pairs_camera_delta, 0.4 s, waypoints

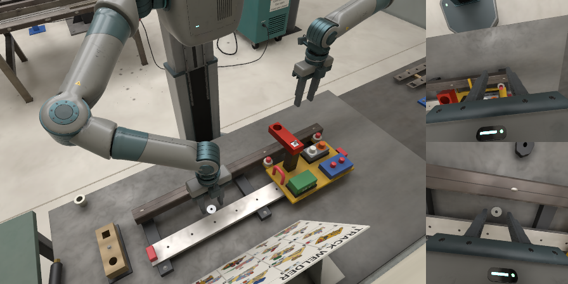R -5 210 879, 5 65 76, 88 -38 27, 54. L 338 -156 983, 5 65 76, 88 -39 28, 50. Base. Camera 835, -5 -65 -76

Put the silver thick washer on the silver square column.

R: position x=-1 y=+13 z=+16 rotation rx=+0.0 ry=-0.3 rz=-0.4 | L: position x=+0 y=+0 z=+0 | base forward=+0 left=+0 turn_left=+0.0
